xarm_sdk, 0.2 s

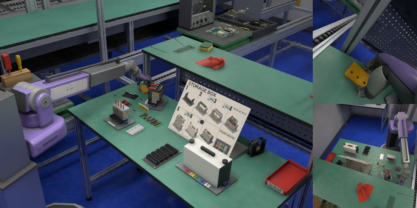R 927 -26 15, 0 0 -100, 88 -48 1, 47, tips 15 14 122, 21 77 123, 4 75 123, -12 92 120, -28 92 103. Base. Camera -812 -1235 1165, 72 46 -52, 54 -84 0
arm.set_servo_cartesian([927.0, -25.9, 15.0, 179.7, 0.1, 61.6])
arm.set_gripper_position(427)
arm.move_thumb(15.3, 14.3, 121.9)
arm.move_index(20.5, 76.9, 123.2)
arm.move_middle(4.2, 75.2, 123.3)
arm.move_ring(-12.1, 91.6, 119.5)
arm.move_little(-27.6, 92.4, 103.0)
base.move(0.0, 0.0, 0.0)

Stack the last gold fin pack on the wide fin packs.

arm.set_servo_cartesian([927.3, -25.7, 25.4, 179.4, 0.2, 61.5])
arm.set_gripper_position(288)
arm.move_thumb(15.4, 18.9, 121.7)
arm.move_index(20.5, 75.5, 123.2)
arm.move_middle(4.7, 71.3, 122.7)
arm.move_ring(-12.1, 91.9, 119.5)
arm.move_little(-27.4, 92.1, 103.2)
base.move(0.0, 0.1, 0.0)
